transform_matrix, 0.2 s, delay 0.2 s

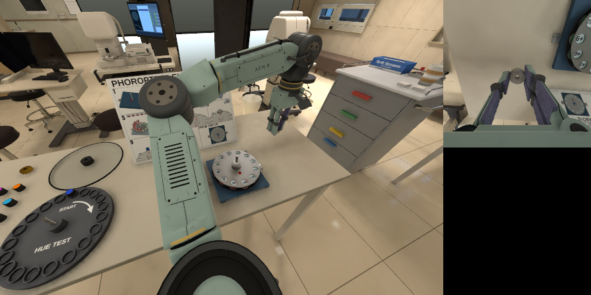R 685 -220 110, 1 0 -100, -39 92 -1, 28. Base. Camera 239 -2 434, 72 -2 -69, -3 -100 0
matrix: -0.921 -0.389 0.011 0.685 -0.389 0.921 -0.004 -0.220 -0.009 -0.008 -1.000 0.110; gripper: 0.028
base: 0.000 0.000 0.000

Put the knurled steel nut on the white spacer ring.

matrix: -0.625 -0.781 -0.002 0.625 -0.781 0.625 0.002 -0.148 0.000 0.002 -1.000 0.132; gripper: 0.018
